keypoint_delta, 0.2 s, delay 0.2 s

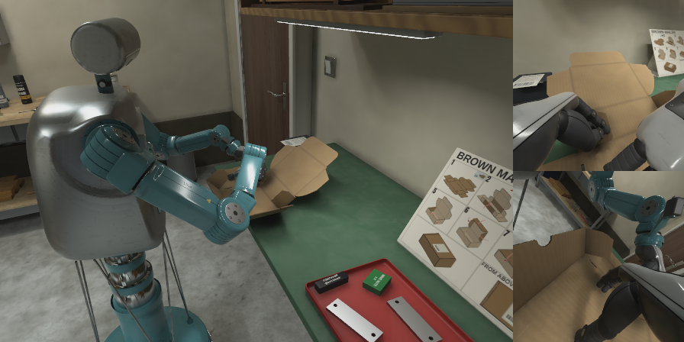R -63 629 1054, 8 100 4, -35 -1 94, 80, tips 15 -1 124, 21 94 125, 4 94 125. L -20 604 1125, 23 76 -60, -94 0 -35, 0, tips 14 -50 118, 24 -47 125, 4 -49 125. Base. Camera 1496, -2 46 89, 100 5 0

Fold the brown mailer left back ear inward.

R501511498497500503500501494t501501500i500499500m500499500 L497490509499499500499499500t497510502i502495501m500498501 B500500500
